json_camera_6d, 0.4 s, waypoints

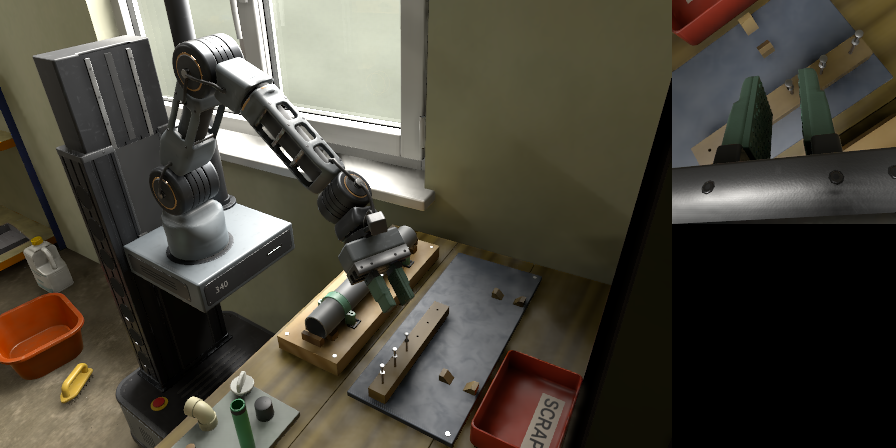R 93 116 777, 42 85 -33, -88 29 -37, 23. Base. Camera 612, -7 -85 -51
{"arm": {"position": [0.093, 0.116, 0.777], "rotation": [0.216, -0.442, -0.870, -0.882, 0.294, -0.369], "gripper": 0.023}, "base": [0.000, 0.000, 0.000]}

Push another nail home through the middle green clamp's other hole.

{"arm": {"position": [0.105, 0.144, 0.772], "rotation": [0.204, -0.447, -0.871, -0.889, 0.288, -0.356], "gripper": 0.023}, "base": [0.000, 0.000, 0.000]}
